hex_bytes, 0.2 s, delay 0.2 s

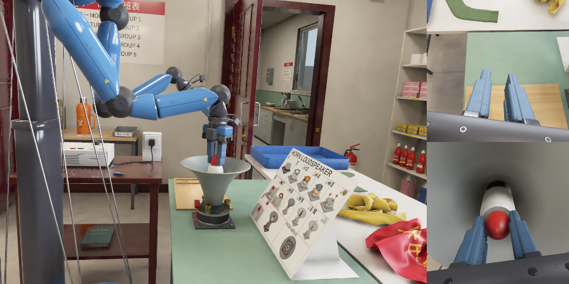R 23 268 1109, 0 100 0, 81 0 -58, 32. L -15 138 1478, 71 70 6, -2 11 -99, 22. Base. Camera 493, 1 18 98, 100 -5 0

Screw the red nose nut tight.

8008008017FF80185798B800800800800800800C52800800800
